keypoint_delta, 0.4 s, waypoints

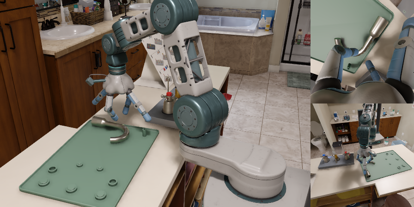R -130 514 999, 1 100 0, 55 -1 83, 35, tips 0 -27 157, 124 0 138, 0 27 157, -124 0 139. Base. Camera 589, 0 43 90, 100 1 0

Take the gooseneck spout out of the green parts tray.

R500503500498501496502501504t500500500i500500500m500500500 B500500500
